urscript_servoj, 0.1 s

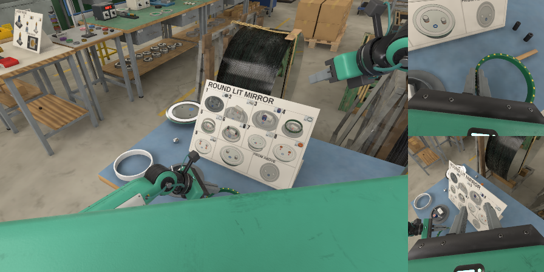R joints 55 81 -43 125 -112 58 32, 582 -378 422, 76 20 -62, 25 -97 0, 36. L joints 36 16 -62 87 -122 43 -25, 573 -117 56, 23 -75 -62, -96 -29 0, 4. Torso joints 740. Base. Camera 83 -36 686, 77 -8 -63, -12 -99 -2
servoj([0.9651, 1.4158, -0.7504, 2.1805, -1.9578, 1.0085, 0.5566]) # right
rq_move(172) # right
servoj([0.6248, 0.2765, -1.0796, 1.5102, -2.1306, 0.7455, -0.4393]) # left
rq_move(245) # left
set_torso([0.740])
set_base([0.000, 0.000, 0.0000])

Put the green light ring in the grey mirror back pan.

servoj([0.6815, 0.3017, -1.0505, 1.5710, -2.1010, 0.8190, -0.3960]) # left
rq_move(255) # left
set_base([0.000, 0.000, -0.0001])
